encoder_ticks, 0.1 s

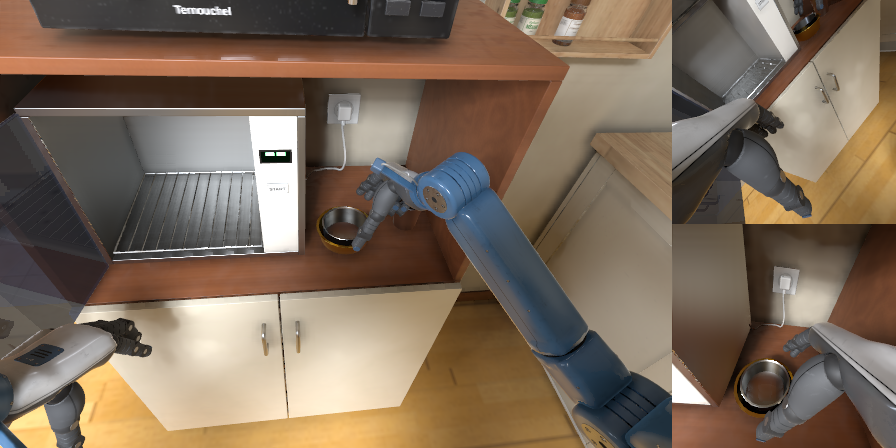R joints 23 13 -30 112 9 -82 61, 737 -19 888, 12 43 -89, 96 -27 1, 136, tips 21 -16 175, 33 149 177, 9 149 178, -14 57 94, -30 55 85. L joints -39 43 25 134 52 -61 -6, 424 439 815, 1 0 -100, -94 34 -1, 136, tips 21 16 175, 30 -149 177, 6 -149 178, -18 -150 173, -40 -147 146. Torso joints 398. Camera 166 146 1445, 70 -13 -71, -12 -99 6
2315,2198,1704,3320,2156,1116,2737,136,21,-16,175,33,149,177,9,149,178,-14,57,94,-30,55,85,1602,2537,2336,3577,2644,1355,1981,136,21,16,175,30,-149,177,6,-149,178,-18,-150,173,-40,-147,146,398

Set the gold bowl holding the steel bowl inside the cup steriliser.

2309,2197,1702,3312,2151,1128,2737,136,21,-16,176,33,149,177,9,149,178,-14,58,93,-30,55,85,1602,2537,2336,3577,2644,1355,1981,136,21,15,175,30,-148,177,6,-149,178,-18,-150,173,-40,-147,146,398
